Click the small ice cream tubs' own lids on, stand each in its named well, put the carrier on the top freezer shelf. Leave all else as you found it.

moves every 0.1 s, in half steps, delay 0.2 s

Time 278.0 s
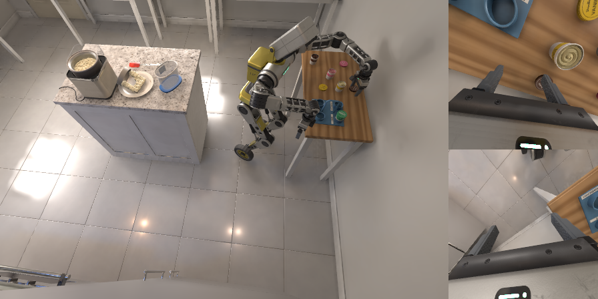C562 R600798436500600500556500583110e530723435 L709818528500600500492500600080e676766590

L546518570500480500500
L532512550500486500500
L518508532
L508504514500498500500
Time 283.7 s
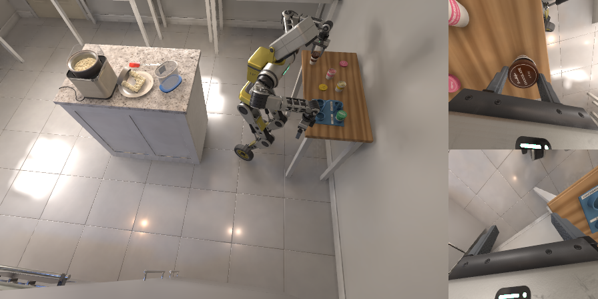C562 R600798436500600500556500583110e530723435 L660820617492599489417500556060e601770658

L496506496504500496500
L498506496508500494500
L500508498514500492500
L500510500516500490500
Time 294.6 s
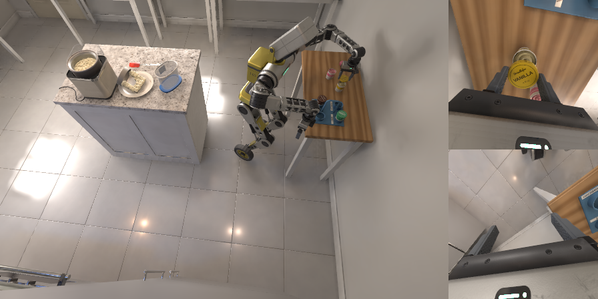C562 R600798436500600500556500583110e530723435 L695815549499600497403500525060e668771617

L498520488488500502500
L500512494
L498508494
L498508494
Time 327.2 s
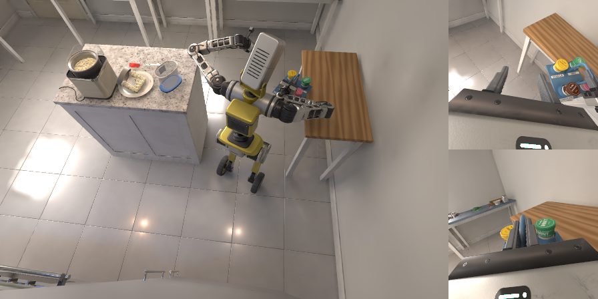C562 R608799543560500580580500440012e641797470 L546775587567562541553500415060e440762567

B429505429
B428505427
B427505426
B427505426
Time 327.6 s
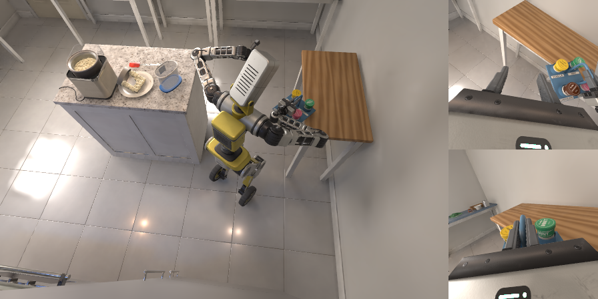C562 R604799492577500563563500423012e622797420 L554775549575562524531500405060e446762557

B426505425
B425505424
B425505424
B425505425
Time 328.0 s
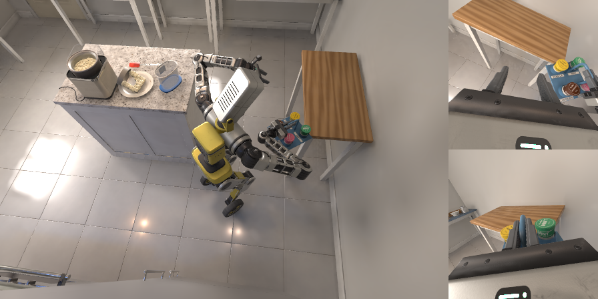C562 R589799446590500544544500410012e590797372 L553775513578562507509500400060e450762545

R498496502502502498500 B425505425
B426506425
B427506426
B428505427
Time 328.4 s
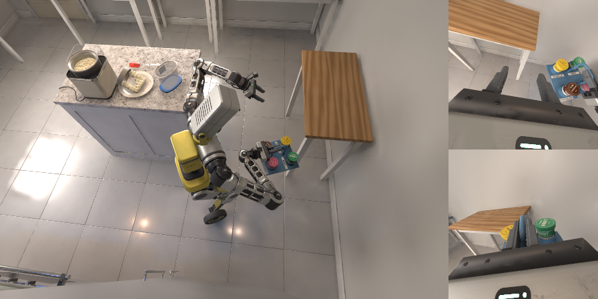C562 R563799405598500521521500402012e547797333 L544775478578562489486500401060e450762533

B429504429
R500496500 B431504430
B432504432
B434504433
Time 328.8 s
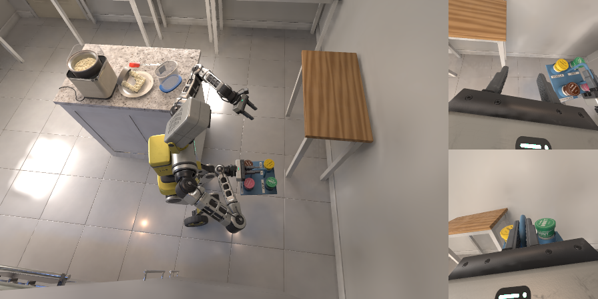C562 R534799375600500502502500400012e498797305 L530775451574562474467500406060e448762521

B436504435
B439504438
B441503441
B444503444
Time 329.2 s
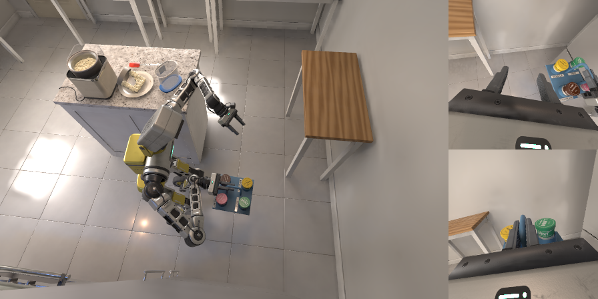C562 R494799348598500479479500402012e449797289 L507775423566562458446500416060e445762511

B447503446
B450502449
L500500502 B453502453
R500496502500498498500 B456502456
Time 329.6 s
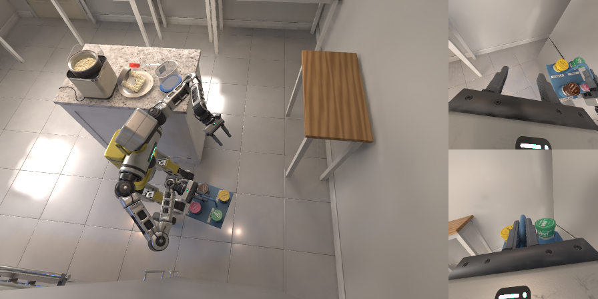C562 R461799334593500463463500407012e405797283 L486775406558562447433500426060e439762503

B460502459
L500500502 B464501463
B467500467
B471500471
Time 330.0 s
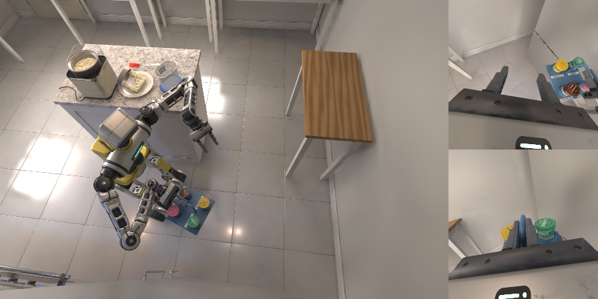C562 R434799328588500452452500412012e370797285 L468775395551562440423500436060e435762498

B475501475
B479501479
B483500483
R502496500 L500500502 B488500487
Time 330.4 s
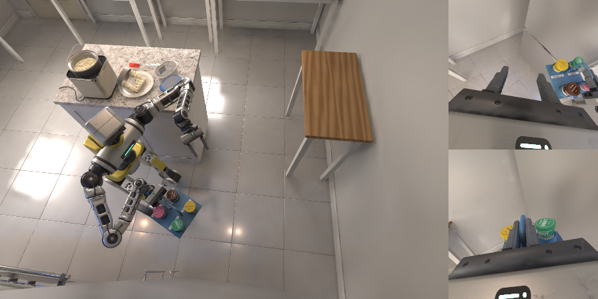C562 R416799326583500444444500417012e348797288 L456775390545562436418500442060e431762494

B492500492
B496500496
hold
hold
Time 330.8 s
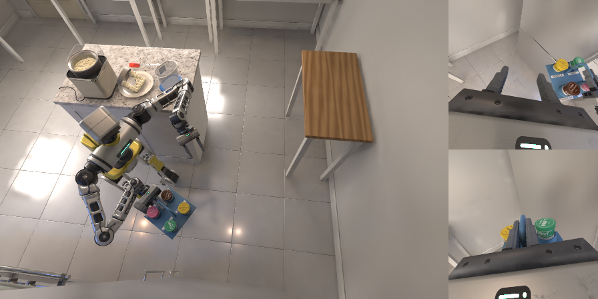C562 R409799325581500442442500419012e338797290 L451775388543562434416500445060e429762493

hold
hold
hold
B500500497
B500500489
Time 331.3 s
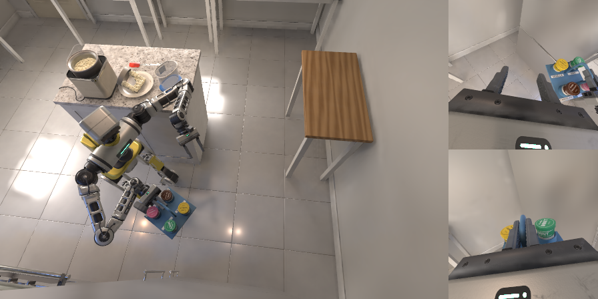C562 R409799325581500441441500419012e337797290 L451775388543562434416500445060e429762493

B501500477
B501500466
R498498498 L500500498 B501500456
L498500498 B501500446
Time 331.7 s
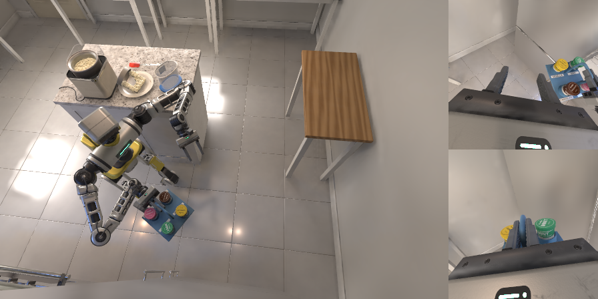C562 R405799321578500438438500422012e333797290 L450775382540562432414500449060e432762490

B502500438
B502500432
B502500428
R498496500 B502500424
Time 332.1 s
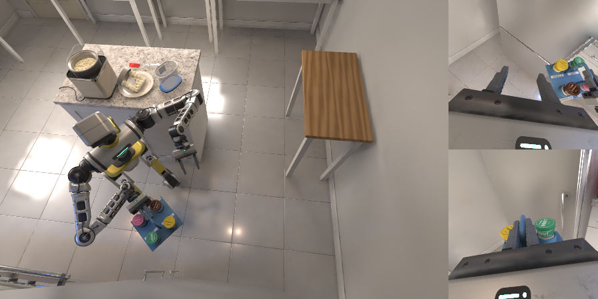C562 R389799309566500425425500434012e314797290 L444775361528562426406500465060e444762472

L498498500 B502500423
B502500423
B502499425
B502499428
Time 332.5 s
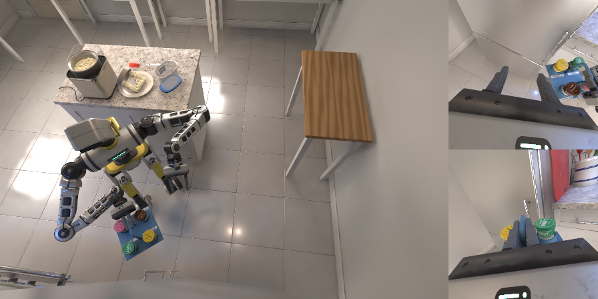C562 R365799297547500412412500453012e288797296 L430775335510562422401500487060e455762443

B502500434
B501500441
R502494502 L502500502 B501500449
B501500458
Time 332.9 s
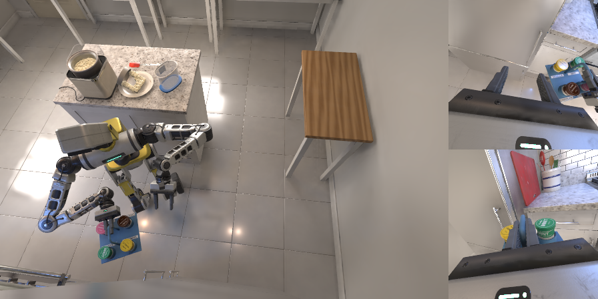C562 R340799292528500404404500472012e264797308 L412775315493562422400500509060e460762414

R502496500 L502500502 B501500468
B501500479
R502496502 B500500490
L502500502
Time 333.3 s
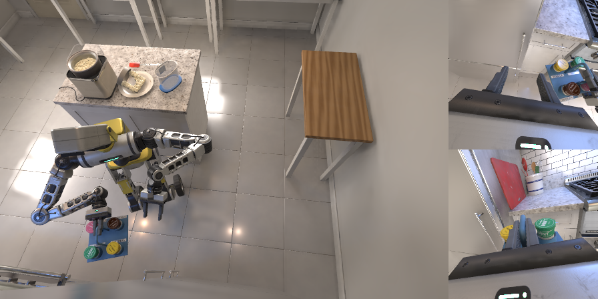C562 R327799291516500401401500484012e252797317 L401775306484562423402500520060e460762397

R502496502
hold
hold
R500496500
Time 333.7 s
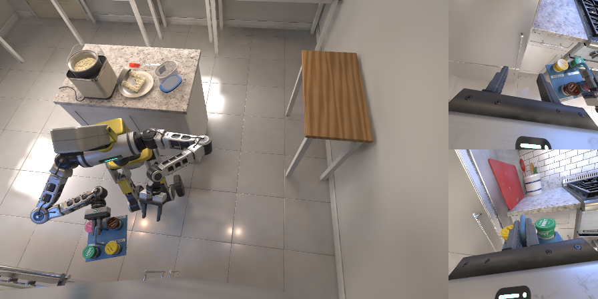C562 R326799291515500401401500485012e251797318 L400775305483562423402500521060e460762395

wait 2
R500498500
R500502502 L500504502
R500510502e500512500 L500512502e500514500
R500518500e500522498 L500522500e500524500
R500524500e500528498 L500528500e500530498
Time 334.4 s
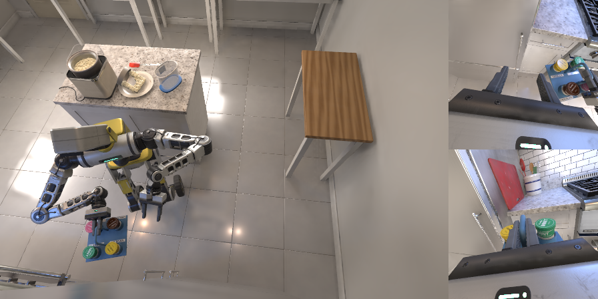C562 R326800291515500401401500485012e251798318 L400776305483562423402500521060e460762395

R500528500e500534500 L500532500e500534500
R500536502e500538500 L500540502e500538500
R500544500e500542500 L500546500e500542502
R500548500e500546502 L500552500e500546502
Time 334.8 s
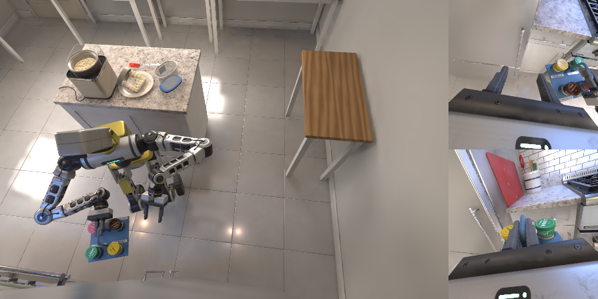C562 R326807291515500401401500485012e251804318 L400783305483562423402500521060e460769395

R500544500e500544502 L500546502e500546500
R500536502e500540500 L500538502e500540500
R500532502e500538498 L500536502e500538500
R500538500e500542500 L500542500e500542500
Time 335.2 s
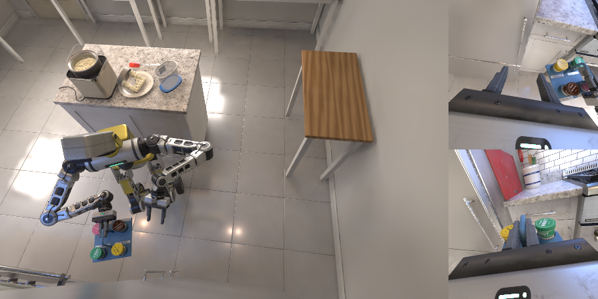C562 R326818291515500401401500485012e251814319 L400793305483562423402500521060e460779395

R500540500e500542500 L500544500e500544500
R500538500e500540500 L500540500e500542500
R500536500e500538500 L500540502e500540500
R500536500e500538500 L500540502e500538500
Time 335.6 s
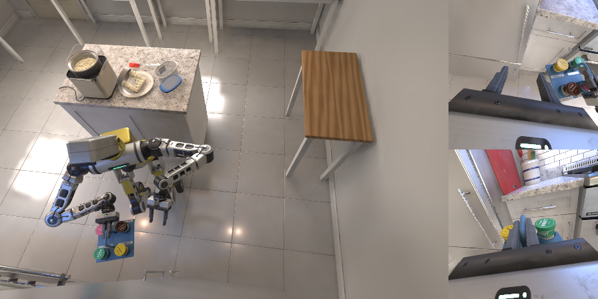C562 R326827291515500401401500485012e251823319 L400803305483562423402500521060e460788395

R500536502e500538500 L500538500e500538500
R500530502e500536498 L500532500e500536498
R500534500e500538498 L500538502e500538500
R500538500e500542500 L500544502e500542500
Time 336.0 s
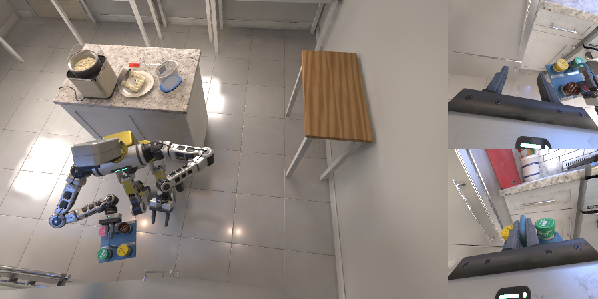C562 R326835291515500401401500485012e251831319 L401810305483562423402500521060e460796395

R500540500e500542500 L500542500e500542500
R500536500e500540500 L500538500e500540498
R500534500e500538498 L500538500e500540500
R500538502e500540498 L500540500e500542500
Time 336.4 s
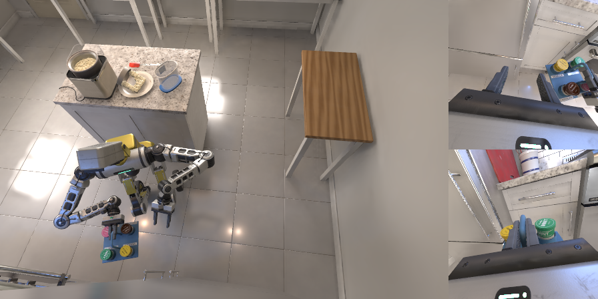C562 R326844291515500401401500485012e251840319 L401820305483562423402500521060e460805395

R500540502e500544500 L500544502e500544500
R500538500e500542500 L500542502e500542500
R500536500e500540500 L500540500e500540500
R500534500e500538500 L500538500e500538498
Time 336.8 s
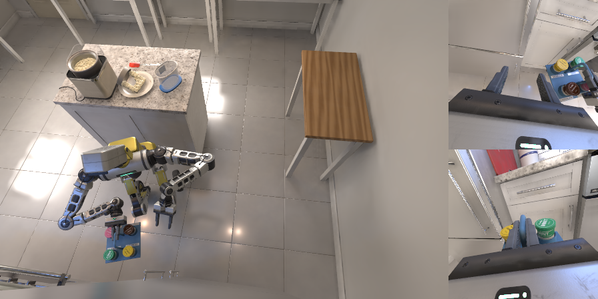C562 R326853291515500401401500485012e251849318 L400828305483562423402500521060e460814395

R500536500e500538500 L500538500e500538500
R500536500e500540500 L500540502e500540500
R500536500e500540498 L500540502e500540500
R500536502e502542498 L500540500e500542500
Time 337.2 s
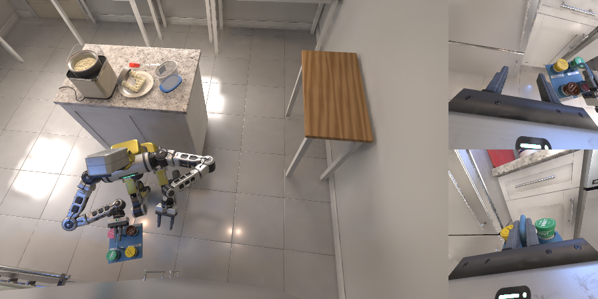C562 R326862291515500401401500485012e251858319 L400838305483562423402500521060e460823395

R500540502e502544500 L500542500e500544498
R502540500e500542500 L500544500e500544500
R500536500e500538500 L500538502e500540500
R500534500e500538500 L500538502e500538500
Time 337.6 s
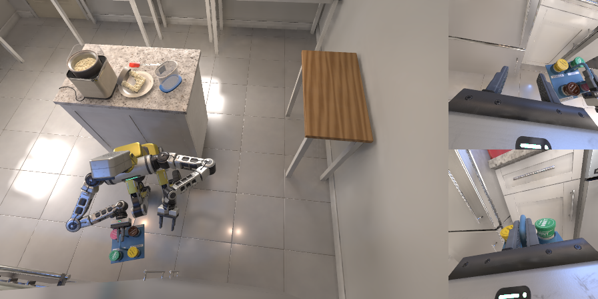C562 R326872291515500401401500485012e251868318 L400847305483562423402500521060e460832395

R500534500e500538500 L500538500e500538500
R500532500e500536498 L500536500e500536498
R500524500e502534496 L500528500e498536498
R500516500e502526498 L500520500e498528498
